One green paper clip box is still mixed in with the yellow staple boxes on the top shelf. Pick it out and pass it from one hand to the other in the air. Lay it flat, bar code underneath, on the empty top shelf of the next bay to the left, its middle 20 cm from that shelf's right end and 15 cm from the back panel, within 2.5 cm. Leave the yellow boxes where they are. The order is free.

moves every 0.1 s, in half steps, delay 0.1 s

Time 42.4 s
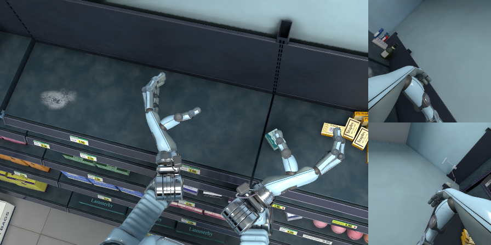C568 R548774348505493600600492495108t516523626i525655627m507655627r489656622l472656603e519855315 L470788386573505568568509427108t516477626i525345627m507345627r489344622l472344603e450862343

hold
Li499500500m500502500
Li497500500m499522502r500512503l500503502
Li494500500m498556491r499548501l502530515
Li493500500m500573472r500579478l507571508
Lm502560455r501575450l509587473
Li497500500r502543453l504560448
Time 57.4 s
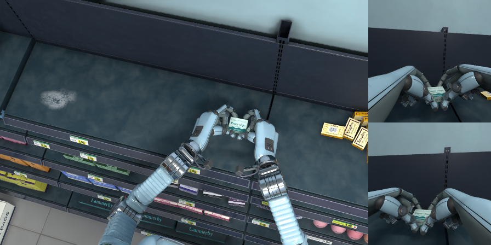C568 R514857388445576534531481593025t518554628i516623628m507568580r490564558l478562551e548879281 L505858390569573501481519404018t517441628i517382628m507431579r491438559l479438552e417885328

R514492492t498484499r500499509l502499508 L485500505
R525482486t499495500i500504500m500500501l501500504 L470500510r499498499
R542470471t500502500r501501505l500501504 L451504521497502504500
R557464458r500500503l501500502 L437508533493506505500
R561466448r500500503l501500502 L425510543491508506500
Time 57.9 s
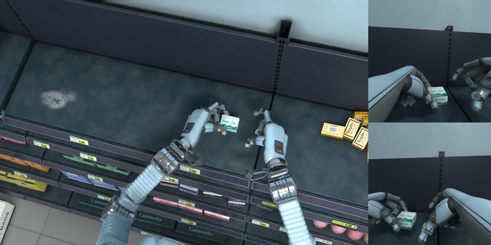C568 R522852383445576534531481593050t516537627i516640628m507569581r491564568l478561559e552877279 L496859394567574499479517404018t517441628i517382628m507431579r490435558l478437551e411884329

R556470443 L420514546493510507500
R543480453r500500502l501500502 L427530541493508507500
R528488469 L441546534493506507500
R515494485 L466550520495504505500
L486546508
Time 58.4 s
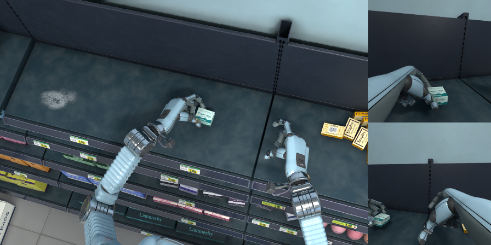C568 R534846371445576535531480593050t517538627i516640628m507569581r491563571l479561562e561874269 L478867404562577488471508405018t517441628i517382628m507431579r490435558l478437551e394879329

L498534502
L500526500
L500514498500500500500
L500506498
hold
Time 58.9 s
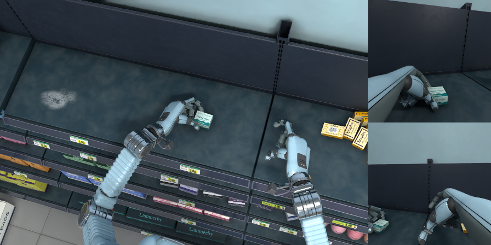C568 R534846371445576534531481593050t517538627i516640628m507569581r491563571l479561562e562873268 L477875404562577487470508405018t517441628i517382628m507431579r490435558l478437551e393881326

hold
Lt499497499i500506499m500501497
L498500500t500499500i500502500m500500499
L496498501t500501500i500499500m500501500
Lt500503500i500497500m501500500
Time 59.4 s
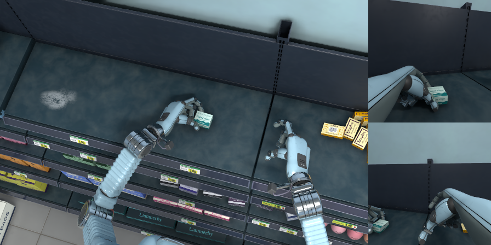C568 R534846371445576534531481593050t517538627i516640628m507569581r491563571l479561562e562873268 L477875404562577487470508405019t517442628i516381628m506431579r490435558l478437551e393881326

L498498502t500505501i501495500m500500499
L496494501t499516500i500481500m500500501r500501506l501502504
L491482502t499515499i500480499m500500501r500501505l501501504
L483468503t499513498i500486499r500501509l501501507
L472448499i500496499r500500505
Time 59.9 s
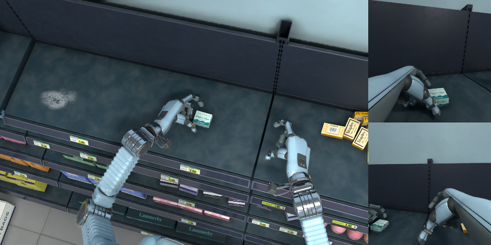C568 R534846371445576534531481593050t517538627i516640628m507569581r491563571l479561562e562873268 L475872405562577487470508405044t517457628i516362628m507431581r490437563l478439555e392880326

L461432491m500500501r500499505l501499504
L448430472t499502500r500500503l501500502
L440438452r500500503l501500502
L439450437
L445462437t500501500r500500502l501500502
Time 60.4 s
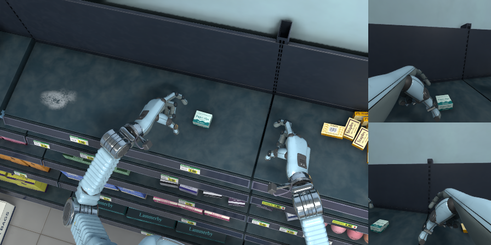C568 R534846371445576534531481593049t517538627i516640628m507569581r491563571l479561562e562873268 L462855397562577488471508405049t516461627i516360627m507431582r490437569l479439561e383874328

L459474449
L472484466
R500500500 L487492483l501500501
hold
L500500498
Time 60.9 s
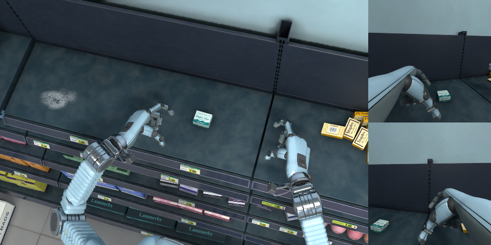C568 R534846371445576534531481593049t517538627i516640628m507569581r491563571l479561562e562873268 L453850387562577487471508405049t516462627i516360627m507431582r490436571l479439563e374872321

hold
hold
L500500500
hold
hold
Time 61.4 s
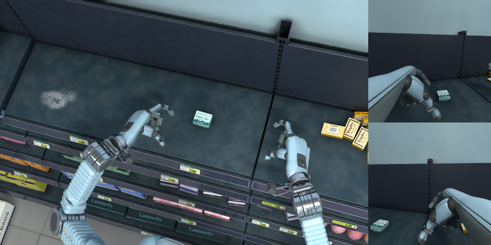C568 R534846371445576534531481593049t517538627i516640628m507569581r491563571l479561562e562873269 L453850387562577487470508405049t516462627i516360627m507431582r490436571l479439563e374872321

hold
hold
hold
hold
hold
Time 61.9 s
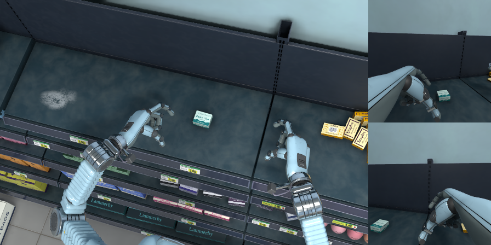C568 R534846371445576534531481593049t517538627i516640628m507569581r491563571l479561562e562873269 L453850387562577487470508405049t516462627i516360627m507431582r490436571l479439563e374872321

done
